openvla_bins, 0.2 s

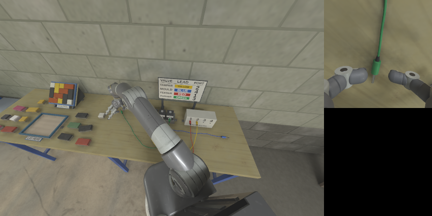R -394 28 1040, -13 62 78, -77 42 -47, 34, tips 0 -29 158, 30 125 156, 0 27 159, -30 125 156. Base. Camera 833, 0 -66 -75

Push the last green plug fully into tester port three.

128 137 138 128 128 127 45 128 130 128 128 128 128 128 125 129 128 128 128 128 128 128
